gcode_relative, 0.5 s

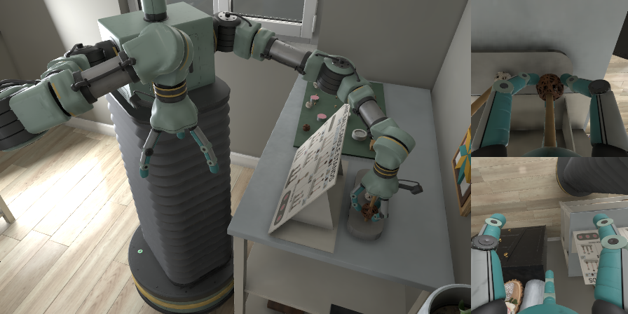R 424 -157 371, 0 0 -100, 0 100 0, 142, tips 0 -82 147, 71 41 147, -71 41 147. L 630 319 78, 0 0 -100, 89 -45 0, 42, tips 0 28 146, 24 -13 146, -27 -15 146. Base. Camera 965 -391 857, -63 44 -65, 58 82 0

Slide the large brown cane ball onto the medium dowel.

T2 G91 G1 X0.3 Y0.2 Z2.9 A0.0 B0.0 C0.0 S47.2
T2 M100 (thumb) 0.0 14.1 4.1
T2 M100 (index) 15.3 -9.4 5.1
T2 M100 (middle) -17.1 -9.9 5.5
